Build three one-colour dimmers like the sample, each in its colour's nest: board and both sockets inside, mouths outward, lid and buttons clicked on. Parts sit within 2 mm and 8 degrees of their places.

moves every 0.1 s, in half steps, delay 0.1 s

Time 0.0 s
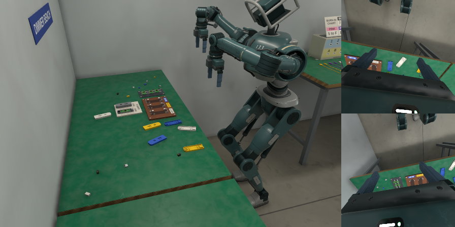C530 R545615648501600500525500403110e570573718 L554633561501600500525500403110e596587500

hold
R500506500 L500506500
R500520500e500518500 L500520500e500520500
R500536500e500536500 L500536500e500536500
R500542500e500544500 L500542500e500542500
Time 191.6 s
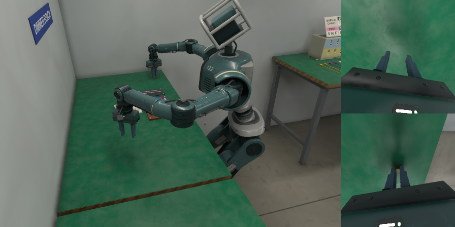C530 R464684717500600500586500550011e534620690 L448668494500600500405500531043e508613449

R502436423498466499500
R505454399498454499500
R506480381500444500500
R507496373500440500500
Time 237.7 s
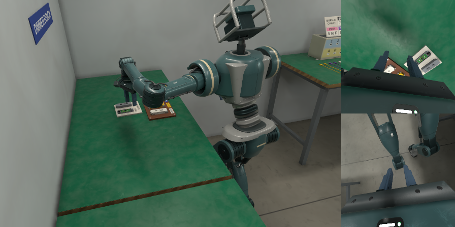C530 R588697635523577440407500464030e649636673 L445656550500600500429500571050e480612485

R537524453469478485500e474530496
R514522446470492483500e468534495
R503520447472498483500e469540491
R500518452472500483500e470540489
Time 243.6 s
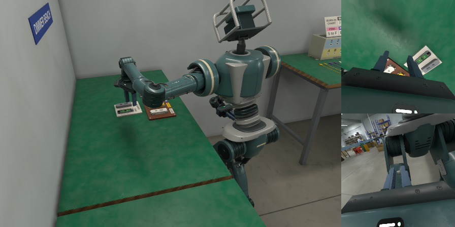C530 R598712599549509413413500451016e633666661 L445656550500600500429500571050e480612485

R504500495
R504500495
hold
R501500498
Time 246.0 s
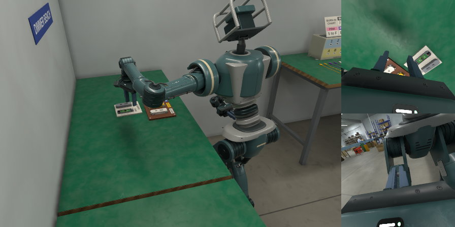C530 R599710598549509413413500451007e634665661 L445656550500600500429500571050e480612485

hold
R498498508505500504500
R494496519510500507500
R487492536520502510500
R483488549527504514500
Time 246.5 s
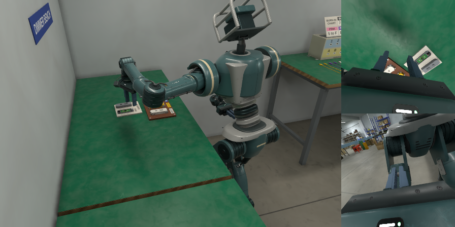C530 R598710600549513414413500451007e635664662 L445656550500600500429500571050e480612485

R476484558530504517500e512450531
R472484558530506517500e510448528
R469482562533508516500
R467480561533510516500
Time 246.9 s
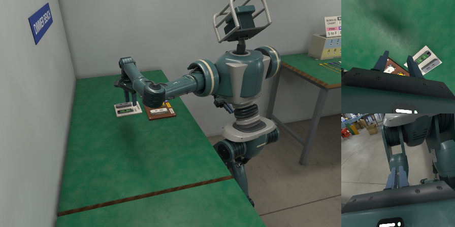C530 R594706612543538418411500454007e638654668 L445656550500600500429500571050e480612485

R465476561533510516500
R463474560533512514500
R465472561531516514500
R465468562533518514500
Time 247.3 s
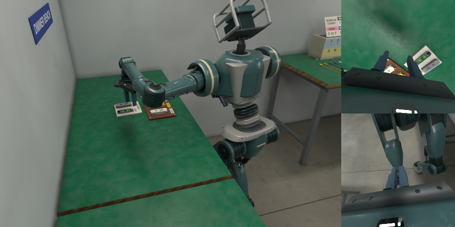C530 R586701626531562428408500461007e641644672 L445656550500600500429500571050e480612485

R469464562534518510500
R469462562534520510500
R473458561535522508500
R480454561536524506500e517450505
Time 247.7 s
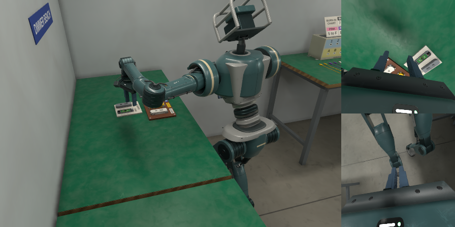C530 R579694640515581443403500475007e645635674 L445656550500600500429500571050e480612485

R485448562536526506500
R491444564536528505500
R499438565537530503500
R506434562537532501500
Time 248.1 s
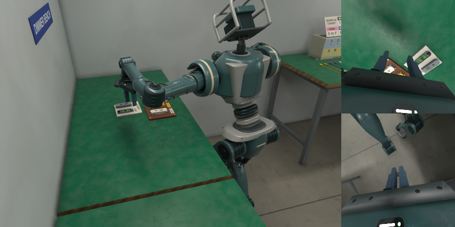C530 R576683654502594466400500495007e650624674 L445656550500600500429500571050e480612485

R516434559535532496500
R521434556533530495500
R521446542524524497500
R515466525516516496500
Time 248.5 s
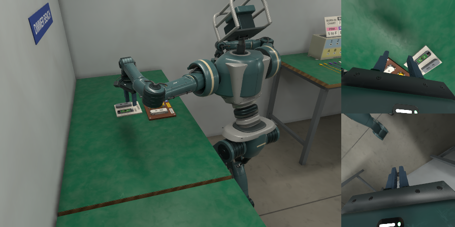C530 R578668667498600493402500519007e655615673 L445656550500600500429500571050e480612485

R509484513507508496500
hold
R500500500500500500500
hold
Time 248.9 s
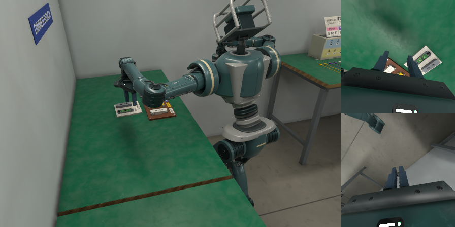C530 R581663671500600500404500527007e656612672 L445656550500600500429500571050e480612485

B500500501
B501499508
B503498520
B505497534
B507496547
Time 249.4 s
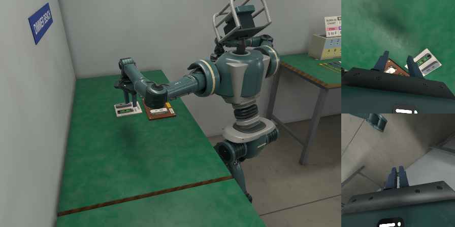C530 R576663671500600500403500523007e653612675 L445656545500600500427500568050e483612483

B508496557
B509495565
B510494570
B511494572
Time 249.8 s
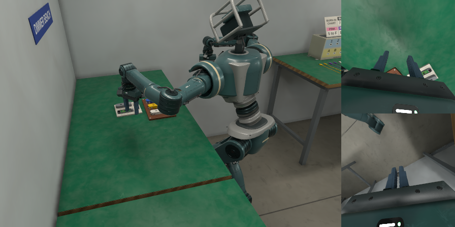C530 R556663671500600500400500505007e633612688 L450656524500600500415500553050e497612470

B511495571
B510495567
B508495560
B507496551
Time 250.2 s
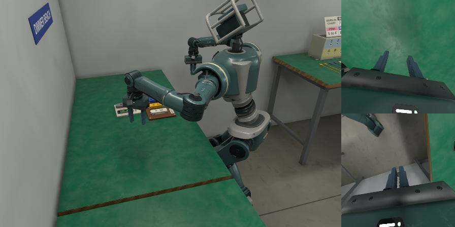C530 R532663667500600500401500483007e603612700 L460656500500600500406500534050e518612458

B506497540
B504498527
B502499513
B501499508
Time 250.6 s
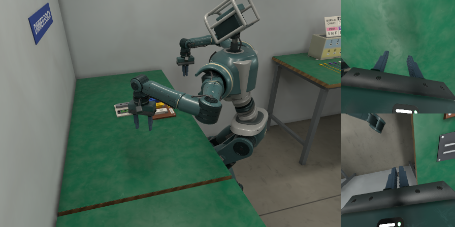C530 R521663663500600500404500473007e585612704 L468656489500600500403500524050e532612453

B503499515
B506498529
B509497543
B512496555
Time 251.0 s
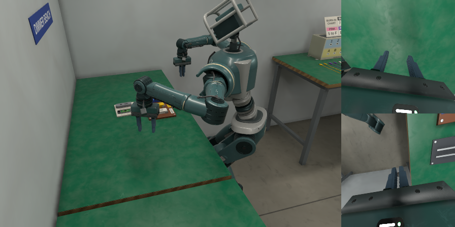C530 R514663660500600500406500466007e577612705 L472656483500600500402500517050e537612451

B514495563
B515495569
B515496573
B515496573
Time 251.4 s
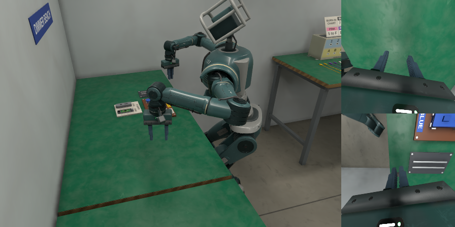C530 R494663649500600500414500448007e549612705 L487656467500600500400500498050e556612449

B515496568
B513496562
B511496553
B509497543
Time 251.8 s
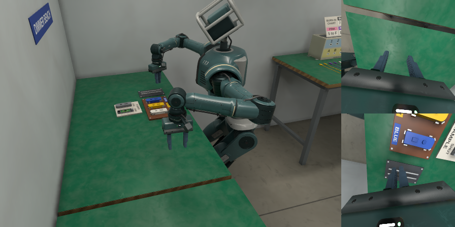C530 R475663633500600500427500432007e516612699 L506656454500600500403500477050e578612450

B506498530
B503499516
hold
hold
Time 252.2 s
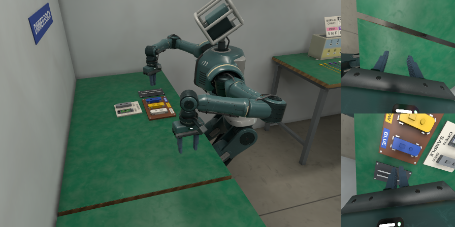C530 R469663626500600500432500427007e502612694 L514656450500600500405500470050e588612452

hold
hold
R492500514
R481500534499500498500
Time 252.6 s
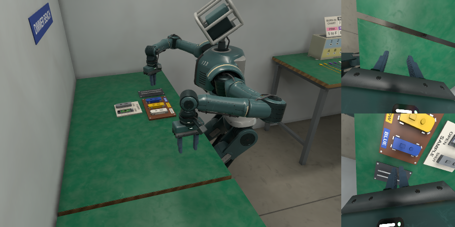C530 R469663626500600500432500427007e503612694 L514656450500600500405500470050e588612452

R469500562495502494500
R458500584493502494500
R450500596493502494500
R449500600494502492500
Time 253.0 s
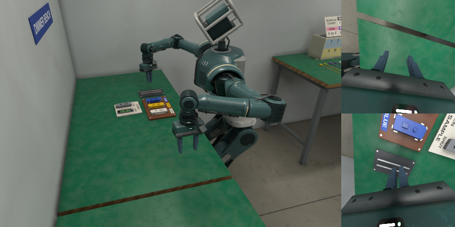C530 R461663641504600496431500427007e508614699 L514656450500600500405500470050e588612452

R450502598494502492500
R450508598493502494500
R452526590493502494500
R456550583493502494500e490508493
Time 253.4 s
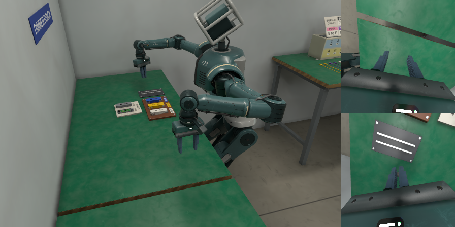C530 R450664663509599490430500429007e512616702 L514656450500600500405500470050e588612452

R467574561495502494500e486516492
R477586541495502494500
R486574525497502495500
R492548512
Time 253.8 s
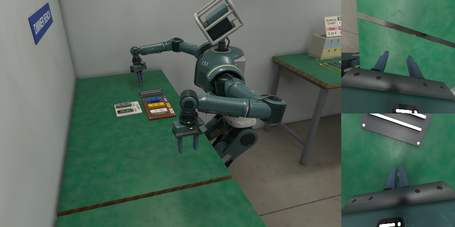C530 R444681675514598486429500430007e510620701 L514656450500600500405500470050e588612452

R496528505500500500500
R498514501
hold
R501500498
